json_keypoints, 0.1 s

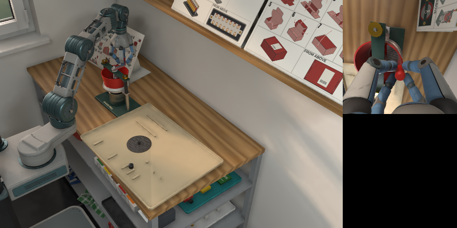R 636 227 242, 0 0 -100, 82 -58 0, 23, tips 0 -21 157, 21 0 157, 0 22 158, -21 0 157. Base. Camera -183 -1283 1263, 47 62 -63, 80 -60 1
{"arm": {"points": [636.4, 226.1, 362.3, 618.7, 239.1, 242.3, 654.1, 214.0, 242.2], "thumb": [0.0, -20.7, 156.9], "index": [20.6, 0.0, 156.8], "middle": [0.0, 21.8, 157.5], "ring": [-21.4, 0.0, 157.2]}, "base": [0.0, 0.0, 0.000]}

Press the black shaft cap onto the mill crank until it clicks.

{"arm": {"points": [637.7, 221.9, 362.6, 620.1, 235.0, 242.7, 655.5, 209.9, 242.6], "thumb": [0.0, -19.9, 156.8], "index": [20.0, 0.0, 156.7], "middle": [0.0, 21.1, 157.4], "ring": [-21.1, 0.0, 157.0]}}
